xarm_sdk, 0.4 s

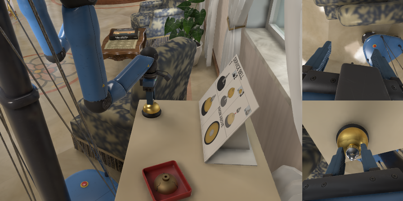R 389 -152 76, 0 0 -100, -81 -58 0, 37. L 384 485 134, 0 0 -100, 0 -100 0, 94. Base. Camera -293 -934 738, 55 63 -54, 74 -67 -4
right.set_servo_cartesian([389.1, -151.6, 76.3, 179.8, 0.0, -54.2])
right.set_gripper_position(334)
left.set_servo_cartesian([383.8, 484.8, 133.8, 180.0, 0.0, 0.0])
left.set_gripper_position(850)
base.move(0.0, 0.0, 0.0)

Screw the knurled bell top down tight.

right.set_servo_cartesian([389.4, -151.4, 76.9, 179.8, 0.1, -8.6])
